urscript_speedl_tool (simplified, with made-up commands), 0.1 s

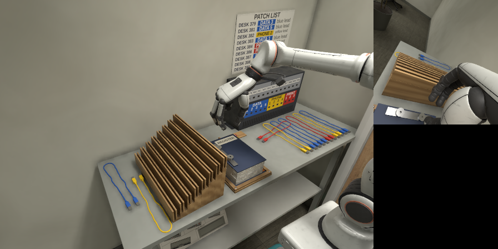R 163 458 741, 0 100 3, -98 1 -18, 33, tips 22 39 176, 33 93 178, 9 94 178, -14 57 94, -31 56 85. Base. Camera 705, -1 53 85, 100 1 0

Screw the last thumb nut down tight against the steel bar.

speedl(in_tool([0.034, 0.002, 0.013, 0.04, 0.01, -1.18]), a=5)
rq_move(193)
set_thumb([0.000, 0.000, 0.000])
set_index([0.000, 0.000, 0.000])
set_middle([0.000, 0.000, 0.000])
set_ring([0.000, 0.000, 0.000])
set_little([0.000, 0.000, 0.000])
set_base([0.000, 0.000, 0.00])
